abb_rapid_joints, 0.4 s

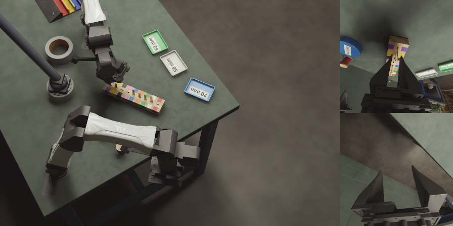R joints -1 22 78 78 86 0, 398 -296 122, 5 6 -100, 1 100 6, 75. L joints 67 1 112 56 102 49, 178 34 76, 26 -8 -96, 28 96 0, 20. Camera 477 -766 1475, -4 45 -89, 99 13 2
T_ROB_R: MoveAbsJ [-1.0,21.8,77.9,77.5,86.5,-0.2], vmax, fine, tool0;
T_ROB_R: g_MoveTo 75.0;
T_ROB_L: MoveAbsJ [66.7,1.5,112.3,55.8,102.2,49.2], vmax, fine, tool0;
T_ROB_L: g_MoveTo 20.0;

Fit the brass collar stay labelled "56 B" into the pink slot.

T_ROB_L: MoveAbsJ [65.9,1.6,107.8,60.5,102.1,48.4], vmax, fine, tool0;
